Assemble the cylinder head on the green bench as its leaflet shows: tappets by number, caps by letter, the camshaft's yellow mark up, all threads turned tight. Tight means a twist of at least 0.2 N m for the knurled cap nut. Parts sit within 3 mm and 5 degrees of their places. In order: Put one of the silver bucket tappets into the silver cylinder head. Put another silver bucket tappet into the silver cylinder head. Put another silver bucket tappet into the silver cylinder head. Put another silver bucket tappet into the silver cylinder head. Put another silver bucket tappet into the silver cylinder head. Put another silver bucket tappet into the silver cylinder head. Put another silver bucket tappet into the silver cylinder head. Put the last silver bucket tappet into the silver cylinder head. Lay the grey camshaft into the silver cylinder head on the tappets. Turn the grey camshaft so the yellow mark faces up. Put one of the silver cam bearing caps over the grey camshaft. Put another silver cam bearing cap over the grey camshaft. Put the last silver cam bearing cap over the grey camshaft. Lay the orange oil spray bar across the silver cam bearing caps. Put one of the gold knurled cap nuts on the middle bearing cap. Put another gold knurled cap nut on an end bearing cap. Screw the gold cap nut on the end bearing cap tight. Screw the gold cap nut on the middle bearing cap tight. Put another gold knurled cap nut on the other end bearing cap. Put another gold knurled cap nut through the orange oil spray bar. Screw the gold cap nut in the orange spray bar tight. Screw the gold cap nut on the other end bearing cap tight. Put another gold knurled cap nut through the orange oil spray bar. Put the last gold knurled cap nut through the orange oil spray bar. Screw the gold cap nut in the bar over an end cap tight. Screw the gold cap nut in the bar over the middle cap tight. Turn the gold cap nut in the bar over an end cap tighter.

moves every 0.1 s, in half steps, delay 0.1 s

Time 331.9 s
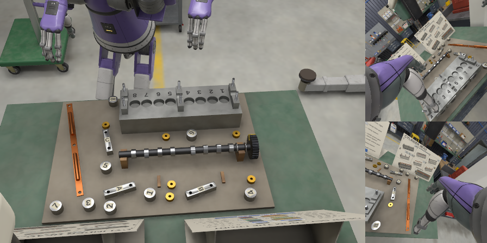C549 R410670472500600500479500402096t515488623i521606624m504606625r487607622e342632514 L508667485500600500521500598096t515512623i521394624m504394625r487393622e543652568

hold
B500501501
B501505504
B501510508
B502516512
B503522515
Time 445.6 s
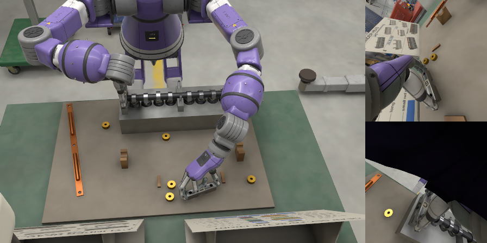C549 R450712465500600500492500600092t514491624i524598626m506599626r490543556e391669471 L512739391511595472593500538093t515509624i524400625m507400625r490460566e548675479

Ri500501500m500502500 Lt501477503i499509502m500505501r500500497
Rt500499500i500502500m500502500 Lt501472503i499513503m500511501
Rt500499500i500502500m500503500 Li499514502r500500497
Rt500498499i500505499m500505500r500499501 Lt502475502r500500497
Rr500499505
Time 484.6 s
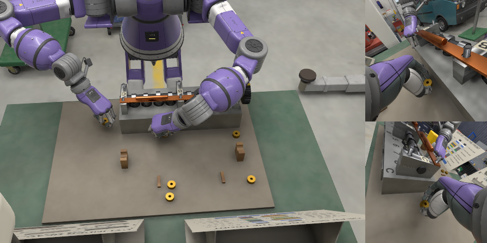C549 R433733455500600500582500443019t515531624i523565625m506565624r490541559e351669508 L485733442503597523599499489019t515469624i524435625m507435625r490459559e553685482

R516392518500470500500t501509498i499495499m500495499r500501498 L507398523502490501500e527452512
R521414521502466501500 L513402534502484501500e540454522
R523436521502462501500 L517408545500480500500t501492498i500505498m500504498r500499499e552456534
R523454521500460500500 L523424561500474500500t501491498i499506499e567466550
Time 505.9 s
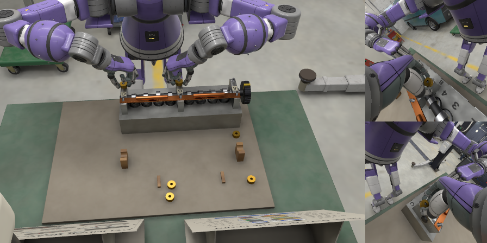C549 R449709473498600500593501538018t515531624i524564625m506564625r490540561e364667489 L496709476502600500599498487025t515472624i523431625m506433624r490460563e581670505

R499498502499604497500t500501500i500500499m500501500r500500502 L499498502498394504500t500496501i500505500
R500498500499582497500t500499500i500501500 L499498502498416505500t500496500i500505500m500505500
R500498500499512497500t500499500i500502500m500502500 L499498502500488504500t501499500i500501500m500501500e506492511
R501500498501446498500t501498500i500503500m500502500 L501500498499556502500t502494498i500502499m500501499r500500499e494512489
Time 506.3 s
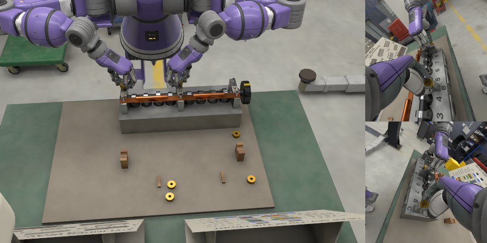C549 R449709473499600500597501475021t514529624i524566625m506566625r490540563e356665501 L496709477501600499587500549020t514471625i524435626m506436625r490460566e586667515

R500502496502404501500 L500500496500596500500t502490497i499504498m500503498r500500497
R502502496500388500500t500498500 L499500497500610500500i499505498m500504498
R501500498501384498500t500498500m500501500r500500502 L499500497502616501500t499491497i499506498r500500497
R502500501502382501500t500498500i499500500 L498500499502618501500t499491498i499508499m500504499r500500497
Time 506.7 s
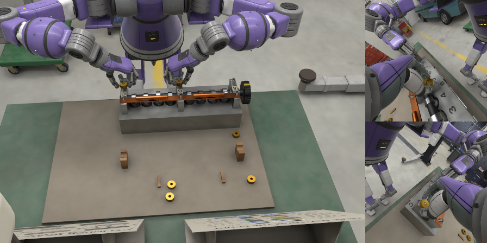C549 R449709473500600499591500541025t515527624i524568625m506568625r490540563e361667493 L496709476501600499599499485019t516469624i524434625m506437625r490460563e583670509

R502500501502382501500t500498500m500501500r500500502 L498500499500618500500
R504500502500380500500t500500501m500499500r500500502e588496430 L500500500500618500500t499492498i499507499r500500498e422500424
R502500501500384500500t500504500i500496500m500495500r500500501e587484443 L501500498500616500500t500496499i500503499m500502499r500499500
R502498501499388502500t500504500 L501500498501612498500t501500500i500500499m500500499r500500501
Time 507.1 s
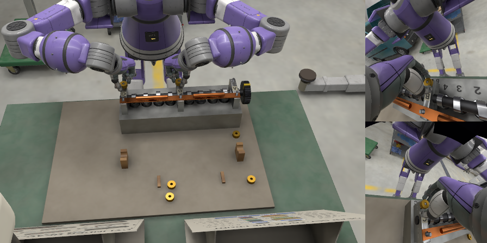C549 R449709473501600499530500595027t515526624i523568625m506568625r490540566e377669478 L496709476499600500554500416018t515469624i524434626m506436625r490459560e569673493

R503498499501450503500t500505500i500496500m500495500 L501500498499548497500t501501499i500499499m500499499e465496476
R501500498501538503500t500501500m500499499 L503500499498460499500t501502500i500498500m500499500
R498500499499598502500t500503499m500498499e428496542 L504500502498400499500t500503500i500498500m500499500e572494554
R497502501499616502500t501507498i499496499m500495498r500500497 L502500501500382500500m500499500
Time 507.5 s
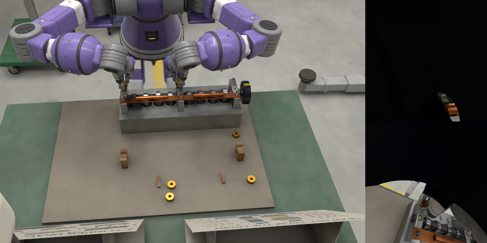C549 R450709473500600500517500599020t515530624i524565626m506565626r490540566e385668474 L496709476500600499542500409023t516470624i524431626m506433625r490459561e562672487

R498500499500588500500t501510497i499495498m500494498 L500498500502412501500
R500500500501542498500r500500497 L500498500501458503500i500501500
Rm500494498r500500497 Lt500502500m500499500r500500503
R500500500500502500500t501506499i500497500m500495499 Lt500503500r500500504
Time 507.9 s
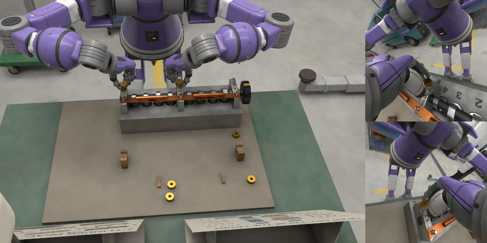C549 R449709473500600500561500579018t515531624i524564625m506564625r490540563e372668482 L496709476500600500580500440025t516472624i524431626m506432625r490459561e574672497

R500498500r500500497 Lm500499500
Rr500501497
R498500499500502500500 L500500500500498500500
R498500499500534500500e476492524 L500500500500466500500r500500501e521490522
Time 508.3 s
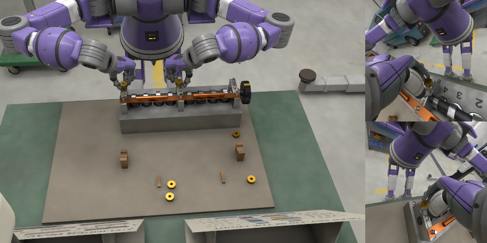C549 R450709473500600500562500579019t515530624i524564626m506564626r490541559e372668482 L496709476500600500580500440028t515475624i524432626m506431625r490459565e574672497

R498500499500578500500r500501498 L502500501500422500500
R499500502500606500500t501507498i499496499m500495498 L501500503500392500500
R499500502500616500500e438490575 L501500503500384500500i499502500e552478576
R499500502500614500500t500503499i500498499m500498499 L499500502499388502500t500497501i499506500m500505501
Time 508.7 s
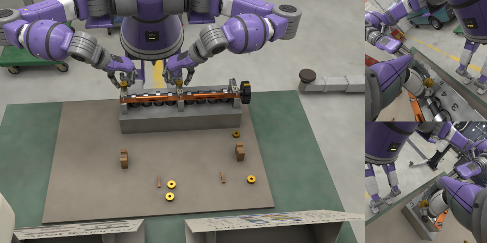C549 R449709473499600500594501535019t515530624i524564626m507564626r490542557e363667490 L496709476501600500600499492028t515475624i524432626m506431625r490459566e581670506

R499500502498606499500t501500500i500501500m500501500r500499501 L499498502499396502500
R500500500499572497500t500499500i500502500m500501500 L497498501499428502500t500496500i500503500m500505500
R500500500501498498500t501498500i500502500m500502500 L499498497499502502500i500502499m500502499
R501500498500434500500t501498500i500503500m500502500 L502502496500566500500t500495499i500504499m500503499
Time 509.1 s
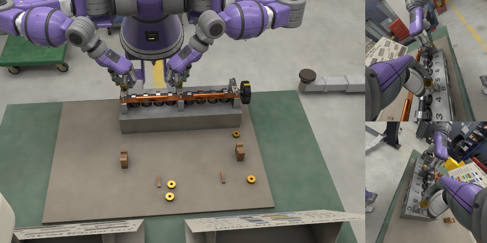C549 R449709474500600500597500476022t515529624i524566626m507566626r490541558e356665501 L496709477501600500587500549021t515472625i524436626m506436626r490459566e586666515

R502502496500400500500t500496500i500504500m500503500 L502502496500600500500t501491497i499506498m500504498r500500497
R502500496501388498500t500497500i500503500m500503500r500500501 L501500498500612500500t500489497i499507498m500505498e466512443
R501500498501384498500i500501500r500499504 L501500498500616500500i499508498r500500497
R501500498500382500500t500499500m500500499r500499506 L501500498500618500500r500500497
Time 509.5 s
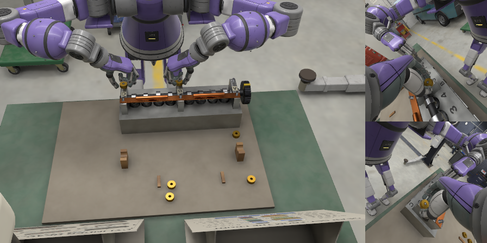C549 R449709473500600500590500544029t515526624i524570625m507569626r490541558e361667492 L496709476500600499598500481018t516470624i524435626m507438625r490459563e583669508

R503500499499380502500i499499500r500499506 L501500498500620500500i499509498e426512416
R503500499499384502500t500502500i499497500m500497499r500500505e587496434 L501500498500616500500t500493498i499507498m500503499
R502500501501384503500t500504500i499495500m500495500e590490442 L501500498498614499500t500498499i499503499m500502499r500500501
R502500501501394503500i500495500 L501500498499606497500t500501500i499500500m500501500
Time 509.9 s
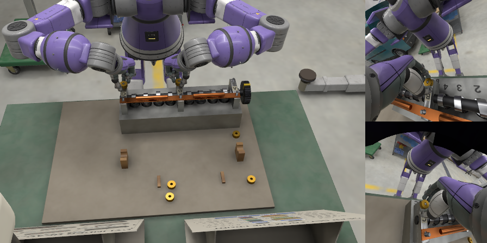C549 R449709473501600500527500596026t515526624i524568625m507568625r490540565e378669478 L496709476499600500551501414018t515469624i524435626m507437625r490459561e569672492

R503502499499466502500t500504500i500495500m500496500e529494484 L503500499499534497500t500502500i500499500m500499500e473498481
R501500498499554502500t500504500i500496500m499500500 L503500499499446497500t500502501i500499500
R498500499499606502500t500502499i500498499m500498499 L504502500498394499500t500503500i500498499m500498499e577496559
R497502501499618502500t501505498i499496498m500496498r500500498e409498562 L503502499500380500500i500498499m500498499
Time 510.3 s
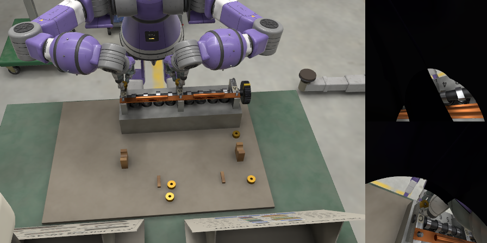C549 R450709473500600500522500598020t515530624i524564626m506565626r490540566e384668474 L496709476500600500546500411023t515471624i524433626m507435626r490459562e563672488

R498500499499618502500t501510497i499495498m500494498r500500497 L503500499500380500500i500498500
R500500500500618500500 L502498501500382500500i500498500r500500501
R500500500499618497500r500500497e425492578 L501500503499382502500t500501500i500499500m500499500r500500502e562486582
R497500501498618499500t501507498i499496499m500496499 L499500502497380501500t500499501i500503500m500501501r500500504
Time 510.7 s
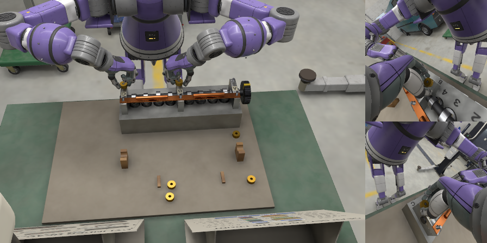C549 R449709473499600500587501549018t515531624i524564625m506564625r490540563e366668487 L496709476501600500597499474027t515473624i524430625m507433625r490459562e579670503

R499500502498610499500t500502500i500498500m500499500r500501500 L499498502499388502500t500497501i500505500m500504501
R500500500499602497500t500499500i500501500m500501500r500500502 L499498502498396504500i500505500m500505500
Rt500499500 L498498499t500495500i500506500m500505500e514484524
R498500499500484500500t500498500i500502500m500502500 L498498499498516504500t500497499i499502499m500502499
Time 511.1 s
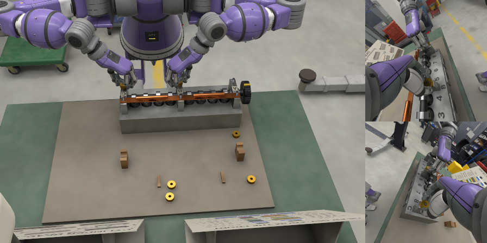C549 R449709473500600500597500477021t514529624i524565625m506566625r490541563e356665500 L496709477501600500588499547021t515471625i524434626m507436626r490459566e586667515

R499500497500424500500i500502500m500502500 L501500498500576500500t501492498i499503499m499503499r500500498e492522479
R502500496500398500500 L502502496500602500500t502488496i499504498m499505497r500500497
R501500498500388500500 L499500497500612500500t500489497m500504498
R503500499502384501500t501499500i500501500 L499500497500616500500i499507498m500505498r500500497
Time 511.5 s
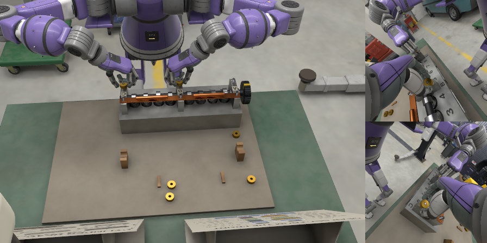C549 R449709473500600499596501529024t514528624i524567625m506568625r490540564e359667495 L496709476501600499600499496018t516469624i524434625m506437625r490459564e584669511

R503500499502384501500t501498500m500501500r500500501 L498500499502616501500r500500497
R503500499502382501500e586506425 L498500499502618501500e428508422
R503500499500382500500t500502501i499496500m500496500r500500502e589492434 L499500497500618500500t499493498i499505499m500504499e420490425
R502500501499382502500t500504501i499494500m500495500 L501498498498618499500t500498500i500501500m500501500r500500501
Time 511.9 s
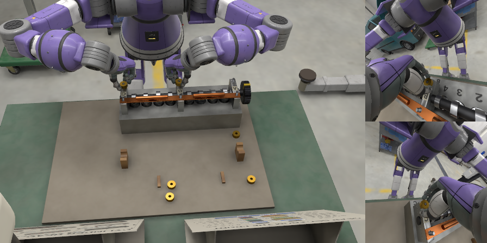C549 R449709473501600500544500590027t515526624i524568625m506568625r490540565e374669480 L496709476499600500565501424018t516469624i524434625m506437625r490459561e572673495

R500500500499402502500t500504500m500495500e576492457 L501498498499598497500t500501500i500499500m500499500e429492448
R501500498499482502500t500502499i500499499m500499499 L501500498501518498500t500502500i500499500
R501500498499566502500t500506498i500498499m500498499r500500499e453494527 L503500499499434497500t500502500i500498500m500499499e546494534
R498500499499610502500t501509497i499495498m500495497r500500497 L504500502498390499500t500503500m500499499
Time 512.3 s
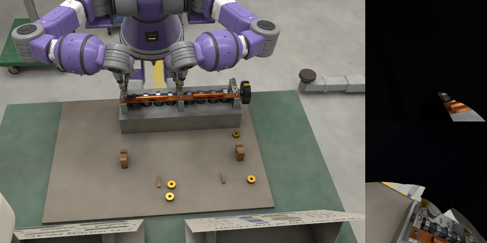C549 R450709473501600500507500600020t515530624i524565625m506565626r490540566e386668473 L496709476499600500532500405022t516470624i524432626m506434626r490459562e561672486

R497500501499616502500t501509498i499494499 L502500501500382500500t500503500i500498499m500499499e585492575
R497500501500618500500t501509498m499494498r500500497 L500500500499380502500
R497500501500618500500r500500497e420492576 L500498500499378502500i500501500
R499500502500618500500i499494498 L501500503499380502500t500501500m500499500r500500502
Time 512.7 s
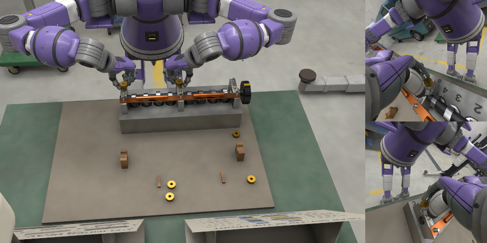C549 R449709473499600500577501563018t515531624i524564625m506564625r490540562e369668484 L496709476501600499591499458027t516473624i524430625m506433625r490459562e576670500

R500500500498618499500t501506499i499496499m500496499 L501498503499382502500t499497500m500502500r500500504
R500500500499610497500t500502500i500499500m500499500r500500501e453488565 L498498504500390504500t499496500i500505500m500504500e533478559
R498500499499600497500t500499500i500501500m500501500r500500502 L497498501498398504500i500505500
R500500500499544497500i500502500m500502500 L497498501498456504500t500497500i500505500m500504500
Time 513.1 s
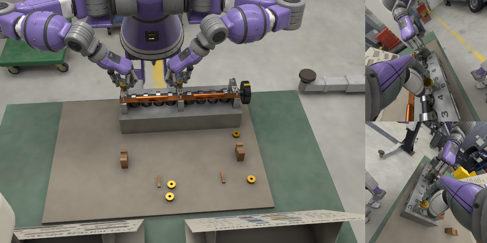C549 R449709473499600500599501489019t514530624i524564626m506564625r490540561e357666498 L496709477501600500593499537021t515471624i524433626m506435625r490459565e586667514

R501500498500468500500t500498500i500502500m500502500 L498500499499532502500i499501499m501500500
R500500496500416500500t500498500i500503500m500502500e525522459 L499502497502584501500t502493498i499502499m500501499r500500499e488528473
R501500498500394500500t500497500m500503500 L500500496502606501500t502489497i499504499m500503499r500500497
R500500500501386498500i500502500m500501500r500500501 L499500497500614500500i499505499m500503499
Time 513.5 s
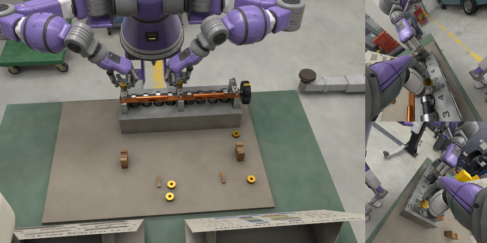C549 R449709473499600499599501513024t514528624i524567626m506567625r490540563e358667497 L496709477501600500599499514019t516470624i524434625m506436625r490459565e585668513

R501500498503382499500t501498500m500501500r500500502e567506425 L499500497500618500500t499490497i499507498m500504498r500500497
R501500498502384501500r500500502 L498500499500616500500m500505498r500500497
R503500499499382502500t501499500r500500502e587496427 L498500499502618501500e424508420
R503500499499384502500t500505500i500495500m501495500r500500502e590490437 L499500497500618500500t499494498i500504499m500503499r500500499e421494427
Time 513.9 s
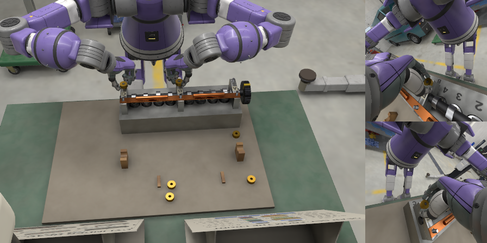C549 R449709473501600500557500582028t515526624i524569626m506569625r490540565e371669483 L496709476500600499577500436018t516468624i524434625m506437624r490459561e575672498

R502500501499384502500i500494500 L499498497501618498500t500499500i500501500m500501500r500500501
R502500501499416502500i499494500m500495500e564490465 L501498498499584497500t501501500i500499500m500499500r500500502
R501502498499502502500t500501500i499499500m500499500 L503500499501498498500t501502500i499499500m500499500e502494501
R498500499499578502500t500505499i499497499m500498499r500500499 L502500501498422499500t500503500i500498500m500498500e556494541
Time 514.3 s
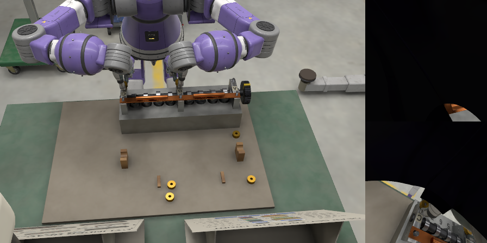C549 R450709473501600500495500600020t515529625i524565626m506565626r490540566e387668473 L496709476499600500521500402021t516469624i524432626m506434625r490459562e560672486

R497500501499614502500t501509498i499495498m500495498r500500497 L502500501500386500500t500503500i500498500m500498499
R500498500500600500500t501510497i499494498 L500498500500400500500e569494562
R500498500503558499500t502512497i499493498m499493498r500500497 L502500501502440501500t500503500i499500500m500499500r500500501
Rr500500497 L500498500i500501500r500500502
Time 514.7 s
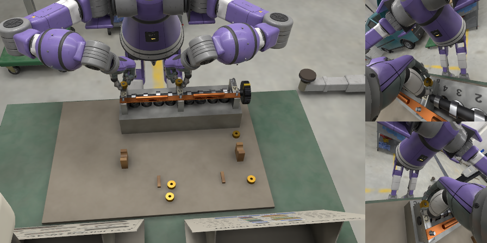C549 R449709473500600499559500581018t515531624i524564625m506564625r490540563e374668481 L496709476500600499578499437026t516472624i524430626m506432624r490459562e572671496

R501500498500504500500t502511497 Lt499502501m500499501r500500503
Rr500500497
Lt499501500
R500498500500516500500r500501497 L502500501500482500500
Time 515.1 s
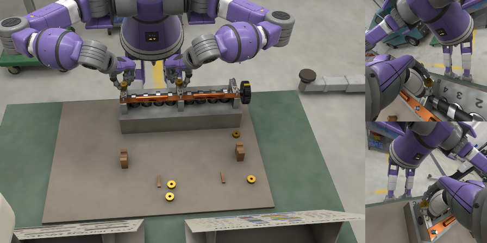C549 R449709473500600500562500579018t515531624i524564625m506564626r490540560e372669482 L496709476500600500580500440028t515475625i524431626m506431625r490459565e574671497

R500500500500560500500e458488540 L502502501498440499500
R500500500500598500500 L502500501498402499500
R497498501498612499500t500511497r500501498 L500498504500386500500
R498500499500614500500t500507498i499496499m500497499r500501499 L499500502499386502500t500496500i500506500m500505500
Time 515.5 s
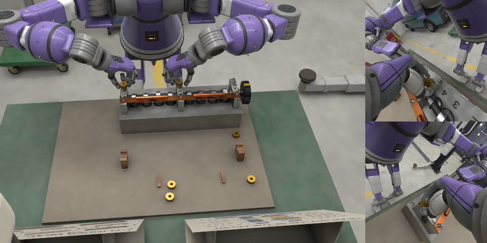C549 R449709473499600500591501542018t515531624i524564625m506564626r490541558e365667489 L496709476501600499599499483029t515475624i524431626m506431625r490459565e580669505

R500500500500608500500t500501500i500499500m500499500r500500501 L499500502499392502500e531478553
R500498500499594497500t501499500i500501500m500501500e474486543 L498498499499408502500t500496500i500506500m500505500
R500498500499528497500t501499500i500502500m500501500r500499501 L498498499499472502500t500496500i499501499m500504500
R501500498500454500500t501498500i500502500m500502500 L501500498499544502500t500501500i499503499m500501500
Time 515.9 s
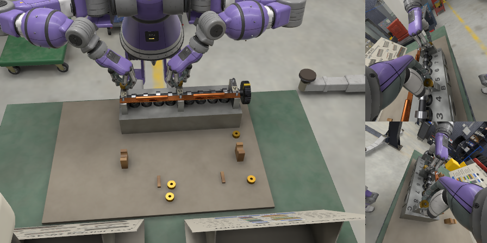C549 R449709474500600499597500474021t515529624i524565626m506565626r490542558e356665501 L496709477501600500587499550021t515472624i524436626m506436626r490459565e586666515

R500502496502410501500t500497500i500503500m500502500e527522455 L502502496500590500500t501495499i499504499m500502499e487532470
R502500496500390500500t500496500i500503500m500504500 L502500496500610500500t501491498i499507499m500504498r500500497
R501500498501384498500r500500501 L500500500502616501500t501489497i499509498m500505498
R502500501500382500500r500499503e572508423 L500500500500618500500t500491497i499510497r500500497
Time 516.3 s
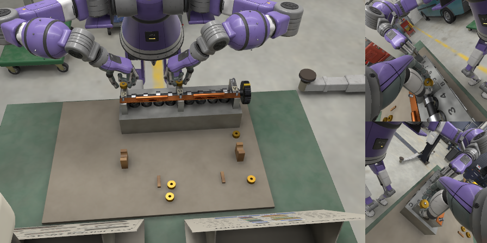C549 R449709473500600499593500538027t515526624i524569626m506569626r490541558e360668494 L496709476500600499599500488018t515470624i524435626m506438625r490459564e584670510

R502500501502384501500m500500499r500499505 L500500500500616500500i499511497m500505498r500500497
R502500501501384503500r500499505e587494429 L501500498500616500500t501491498e421502421
R503500499501382503500t500505500i500494500m501494500r500500505e591488438 L501500498500618500500t501495499i499505499m500503499r500500499e420488429
R503500499499384502500m501495500 L503500499498616499500t501500500i499500500m499500500r500500502
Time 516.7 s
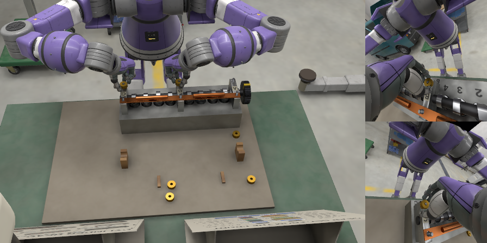C549 R449709473501600500535500594029t515525624i524569626m506569625r490540563e376670479 L496709476499600500558501419017t514469624i525435626m506438625r490459560e570673493

R504500502499432502500i500493500m500495500 L503500499499568497500t500501500i500499500m500499500
R502502501499520502500t499500500i499498499m500498499e488496508 L503502497499480497500t500502500i500499500m500499500e512496508
R498500499499590502500t500504499i499496499m500497499r500500499 L504500500499410497500t500502500i500498500m501498500
R498500499500612500500t500508498i499494498m500495498r500500497e416496555 L504500502498386499500t500503500i500498499m500498499e583494568
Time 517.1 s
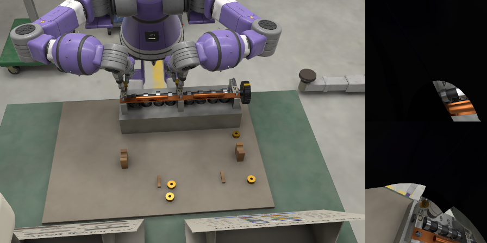C549 R450709473500600499515500599021t515529624i524564626m506565626r490540566e385668473 L496709476500600500539500408022t515471624i524433627m506435626r490459563e562672487

R500498500500616500500t501510497i499494498m500494498 L503500499500382500500i500497499m500498499
R498498499500618500500r500500497 L501500498499380502500i500498500m500498499
R498500499500620500500t501510497i499493498m500494498r500500497e421492579 L500498500499380502500i500498500m500498500e569484586
R500498500499620497500 L501498503499380502500t501501500i499500500r500500502
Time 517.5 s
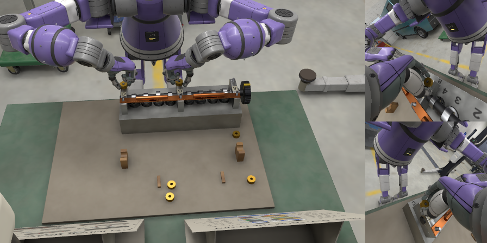C549 R449709473499600500582501557018t515531624i524564625m507564625r490540562e368668485 L496709476501600500594499467027t514473624i524430626m506432625r490459563e577671501

R500498500499614497500t501505499i499496499m500497499r500500499 L499498502499386502500t501497501i499507500m500504501r500501504
R500498500499606497500t500500501i499500500m499500500r500500502 L499498502498394504500
R500498500499584497500t500499500i500502500m500501500e476486540 L497498501498416504500t500496500i500507499m500505500e516480529
R501498498501516498500t500499500i500502500m500502500 L497498501498486504500t500499499i500503499m500501499
